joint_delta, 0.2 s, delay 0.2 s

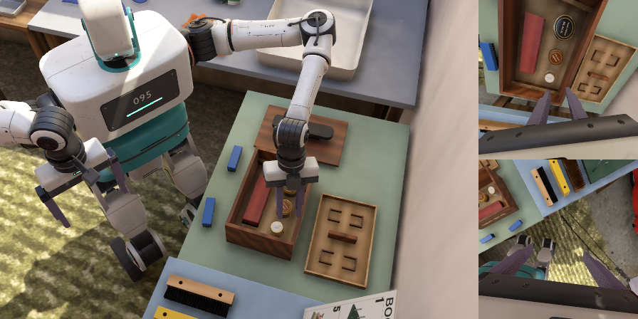R joints -10 135 43 123 -39 85 -128, 299 -221 337, 0 0 -100, 0 -100 0, 128. L joints 108 47 -112 107 -88 65 29, 503 182 141, 22 -14 -97, 51 86 -1, 38. Torso joints 300. Base. Camera 890 -256 1190, -47 34 -81, 60 80 -2

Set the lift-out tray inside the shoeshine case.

L480447490336536568653500 B500500500
